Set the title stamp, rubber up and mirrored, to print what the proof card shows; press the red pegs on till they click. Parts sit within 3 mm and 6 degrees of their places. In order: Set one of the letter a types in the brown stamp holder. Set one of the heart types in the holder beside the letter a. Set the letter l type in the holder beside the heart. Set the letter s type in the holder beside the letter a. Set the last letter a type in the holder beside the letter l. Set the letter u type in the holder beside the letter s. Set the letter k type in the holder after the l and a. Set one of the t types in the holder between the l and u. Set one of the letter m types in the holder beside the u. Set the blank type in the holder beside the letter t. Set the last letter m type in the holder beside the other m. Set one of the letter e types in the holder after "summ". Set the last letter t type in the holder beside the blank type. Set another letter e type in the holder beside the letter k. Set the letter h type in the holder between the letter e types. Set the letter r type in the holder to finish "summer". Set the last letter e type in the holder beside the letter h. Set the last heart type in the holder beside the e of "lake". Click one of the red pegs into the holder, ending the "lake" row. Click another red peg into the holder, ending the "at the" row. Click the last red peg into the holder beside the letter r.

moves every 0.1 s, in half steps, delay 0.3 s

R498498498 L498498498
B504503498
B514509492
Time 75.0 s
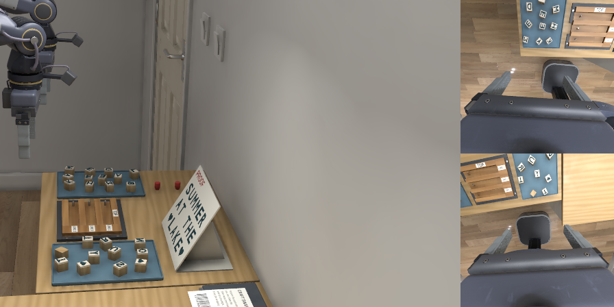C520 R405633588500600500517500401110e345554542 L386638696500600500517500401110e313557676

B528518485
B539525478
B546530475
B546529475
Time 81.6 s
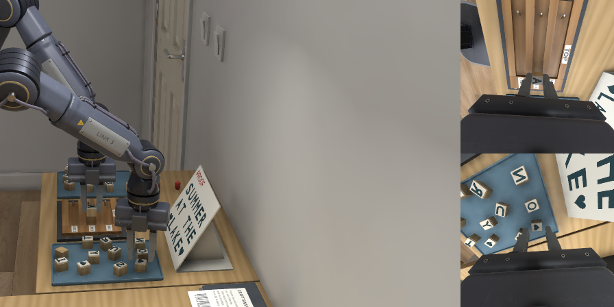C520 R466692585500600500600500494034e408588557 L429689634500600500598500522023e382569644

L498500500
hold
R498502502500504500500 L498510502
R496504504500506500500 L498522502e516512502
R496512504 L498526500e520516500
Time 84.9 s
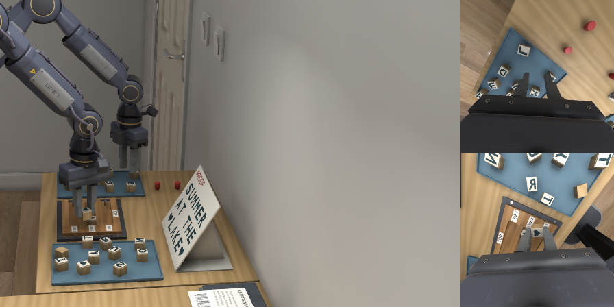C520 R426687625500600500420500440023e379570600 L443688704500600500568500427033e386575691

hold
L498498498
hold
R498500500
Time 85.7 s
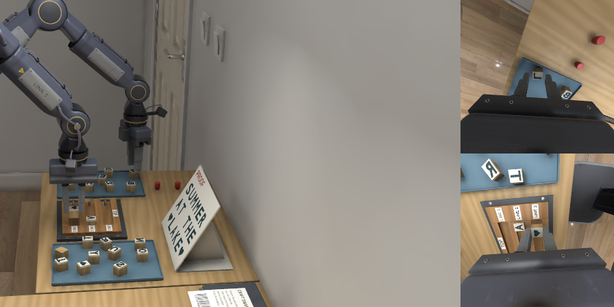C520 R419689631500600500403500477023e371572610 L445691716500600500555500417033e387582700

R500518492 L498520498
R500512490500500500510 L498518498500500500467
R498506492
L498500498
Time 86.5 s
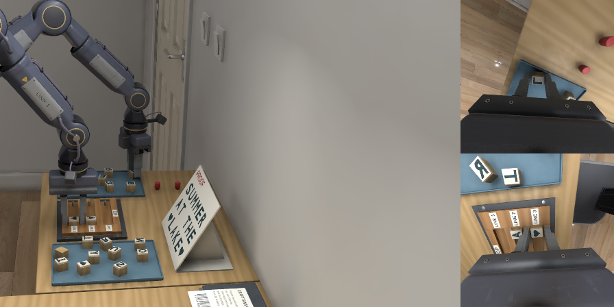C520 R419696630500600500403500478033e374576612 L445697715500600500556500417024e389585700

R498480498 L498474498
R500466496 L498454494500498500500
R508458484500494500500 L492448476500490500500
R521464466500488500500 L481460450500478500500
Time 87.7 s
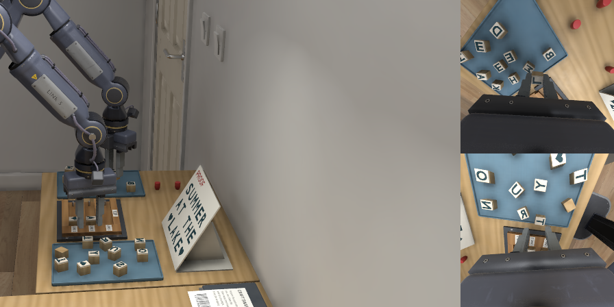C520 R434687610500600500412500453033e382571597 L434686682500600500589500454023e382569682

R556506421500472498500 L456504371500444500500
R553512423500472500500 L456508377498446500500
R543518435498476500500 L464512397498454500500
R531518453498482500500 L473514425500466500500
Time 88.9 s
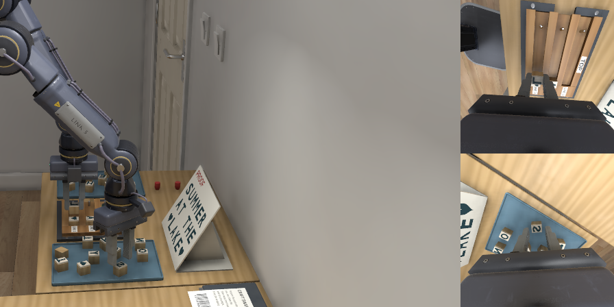C520 R455691580500600500435500424033e399578575 L418689636500600500597500523023e377565647

R498520500 L500524494
R498520500 L500518494
R500516500500500500467 L500512494500500500510
hold
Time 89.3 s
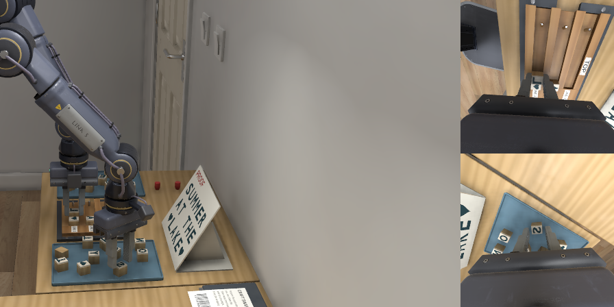C520 R455694581500600500434500424033e400579576 L418694636500600500597500524023e380567645

R498502502 L500500496
hold
hold
hold
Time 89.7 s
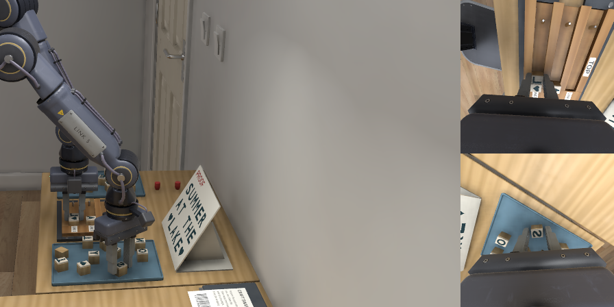C520 R455697581500600500434500424033e402581576 L419696635499600501597500524031e382569644

R498494500 L498496502
R498476500 L498482502
R498456502 L498466502500504500500
R494450512500504498500 L494458510498520500500
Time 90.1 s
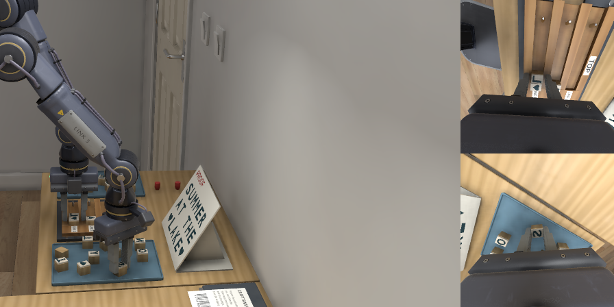C520 R455697581500600500434500424023e402581576 L419696634500600500597500524033e382569643

R490458526500508500500 L490462524500542500500
R485470546500514500500 L487476542500572500500
R483482560500520500500 L483492556500596500500
R481492568500522500500 L483498562500606500500
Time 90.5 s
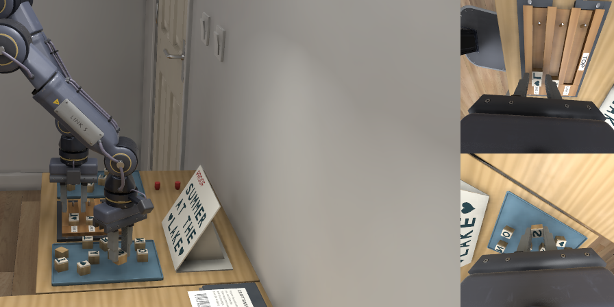C520 R455689582500600500433500426023e398577576 L418689636500600500599500514033e378565646

R479498566500522500500 L481498562500606500500
R479498568500522500500 L481498562500610500500
R479500566500520500500 L481500562500608500500
R479500566500522500500 L481500562500610500500
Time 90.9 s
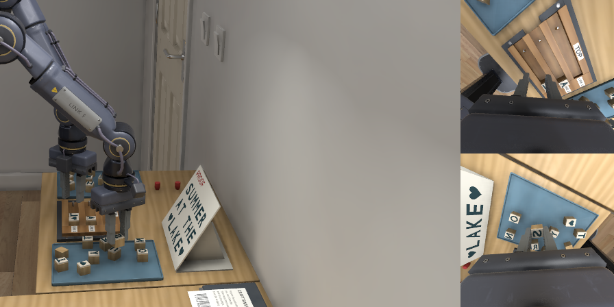C520 R451686594500600500423500436023e394575583 L415687647500600500586500449033e377562660

R479498566500522500500 L481500562500610500500
R479498566502522500500 L483498560500608500500
R481498566502522500500 L481498560502608500500
R481500566500522500500 L481498560502610500500
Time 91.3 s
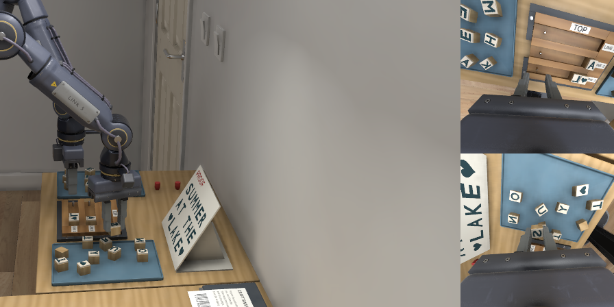C520 R447686608500600499414500449023e391575593 L412687660500600500524500403033e374562677

R479500564500520500500 L481500558500608500500
R479504566500520500500 L481500560500608500500
R479508564500520500500 L481498562500608500500
R483512554502518500500 L483498562502612500500
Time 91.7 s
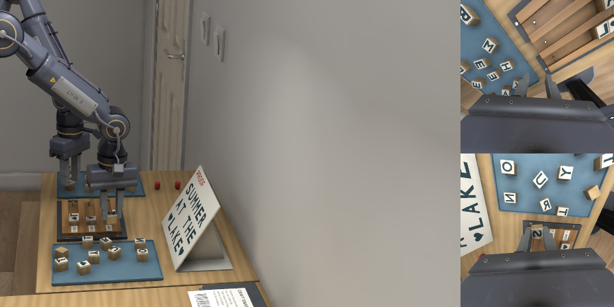C520 R443686622500600500407500463023e387577602 L408687673500600500449500414033e370563690

R487514536502514500500 L483500560502612500500
R494510518 L483506558500610500500
L481512558500606500500
L483516548500586500500
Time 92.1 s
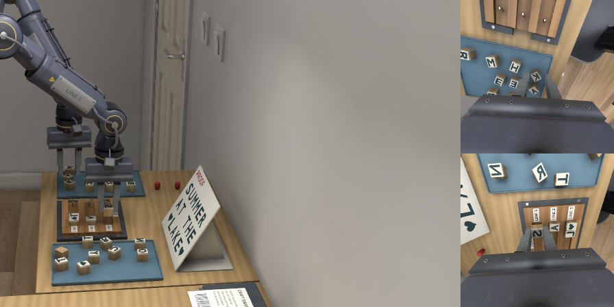C520 R440688635500600500403500476023e383581610 L405688686500600500403500474033e363565700

L487516534500566500500
L494510516500536498500
hold
hold
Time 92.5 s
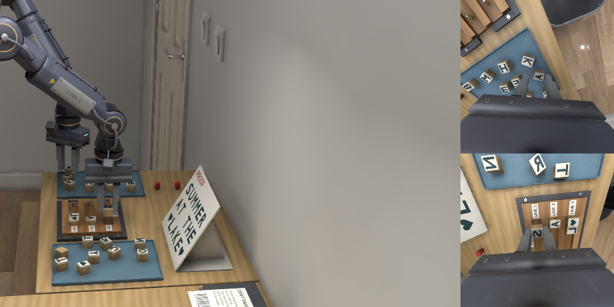C520 R439689636500600500403500477023e383582611 L401690697500600500409500541033e358567708

hold
hold
R498510498 L500502500
R498520498 L500508498500498500500
R498526496 L500514498
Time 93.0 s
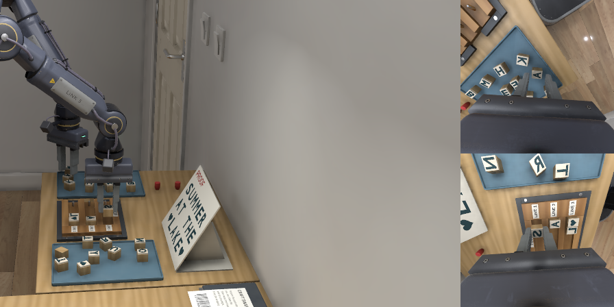C520 R439689636500600500403500477023e383582611 L401691698500600500414501551033e358568710

R500522496500500498500 L498518498
R500516492 L498520498
R500512490500500500510 L498516498502500500467e516514510
L498508498e508510508
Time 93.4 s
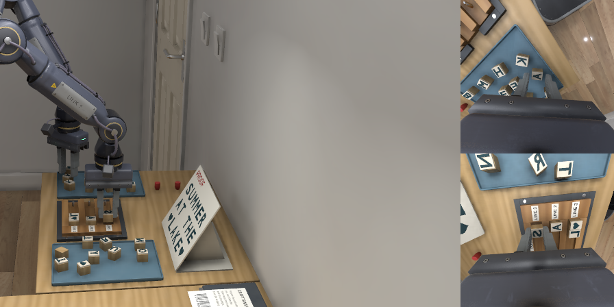C520 R439693636500600500403500477023e384584612 L401694698500600500413500550033e359569710

L498502498500500500500e504506504
hold
hold
hold
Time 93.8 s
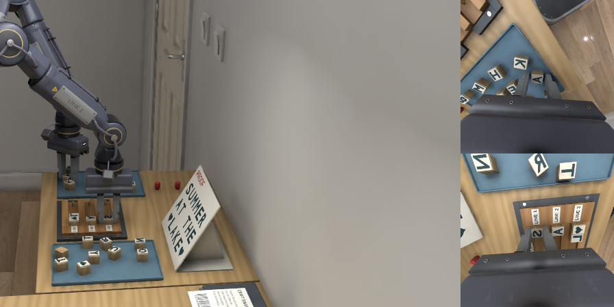C520 R440696635500600500403500477023e385585612 L401697698500600500413500550033e362571712

R498496498 L498494498
R498482498 L498474498
R498466496500498500500 L500456494500498500500
R502458482500488498500 L504452474500490500500
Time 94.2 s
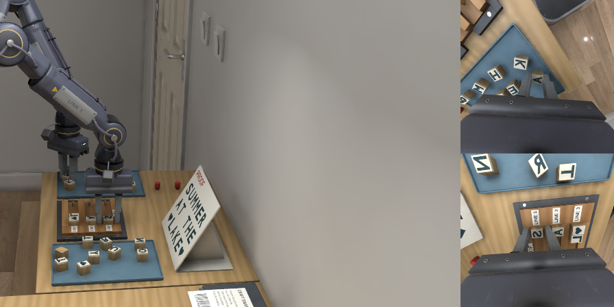C520 R440696635500600500403500477033e385585612 L401697698500600500413500550023e362572712

R509462464500476498500 L513458444500480500500
R515476436500460500500 L526470404500466500500
R522492416500448502500 L534482375500454500500
R524498406500442500500 L539492363500448500500
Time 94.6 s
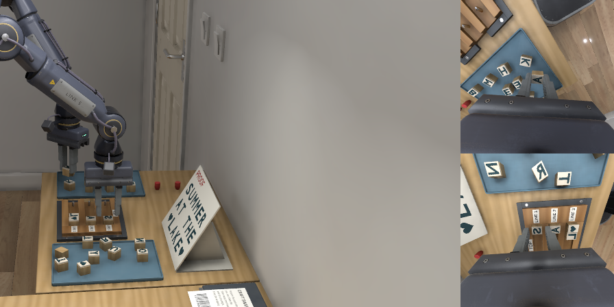C520 R440689633501600500404500472033e384581610 L402689695500600500411500546023e357568709

R524500406500440500500 L539498361500446500500
R522504408500438500500 L537504359498446500500
R524512410500440500500 L535510363500446500500
R517516426500450500500 L528514389500456500500
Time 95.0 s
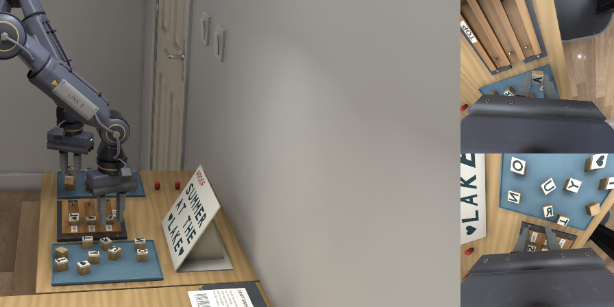C520 R445687616500600500420500439033e389577598 L409686670500600500401500515023e367566700

R513518444500464500500 L522514416498468500500
R505510472500482500500 L511508458498484498500
L502502486
R498498500
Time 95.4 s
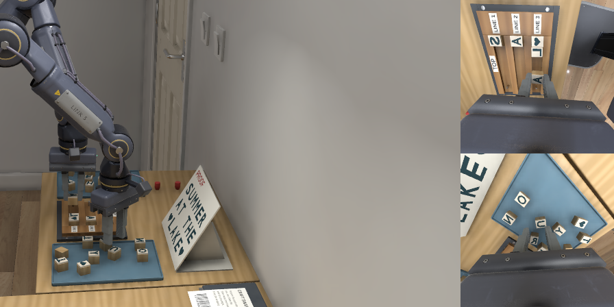C520 R449690599500600500450500413033e395576584 L416688644499600501402500481023e382569684

hold
hold
hold
R498502500 L498510500
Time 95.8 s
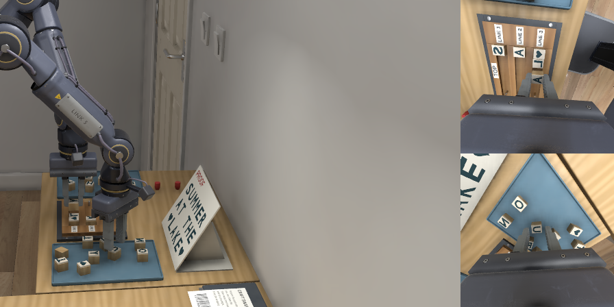C520 R450691597500600500454500411033e397577582 L417689641500600500403500477023e385571680

R500508500 L498522500
R500516500 L498526498
R498520500 L500522494
R498520500 L500516492
R498516500500500500467 L500512492500498500510
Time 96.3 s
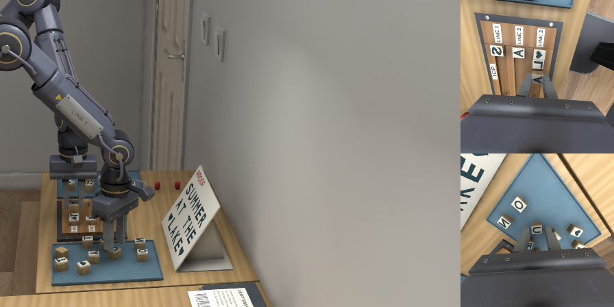C520 R450692597500600500454500411033e397577582 L417691641500600500403500477023e386572680

R498508500
L500500498500500500500
hold
hold
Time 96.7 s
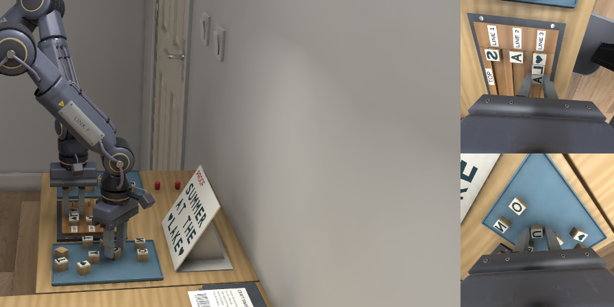C520 R450696597500600500454500411033e399580583 L417695640500600500403500477023e389574677

hold
R500494500 L498496500
R498476500 L498482500
R498456502500496498500 L498466502500502500500
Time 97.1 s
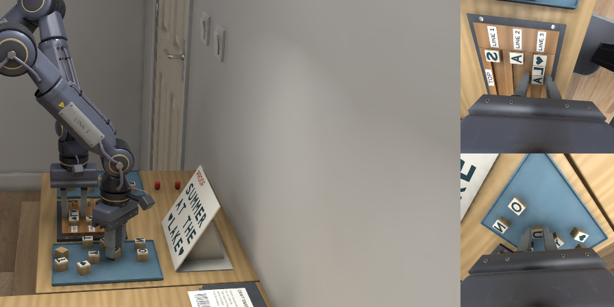C520 R450697597500600500454500411023e399580583 L418696640500600500403500477033e390574677

R494450512500480498500 L494458514500508500500
R491458528500458500500e482482502 L489462528500516500500
R485474546498432502500 L483480552500526500500
R483482564500408500500 L481492568500534500500
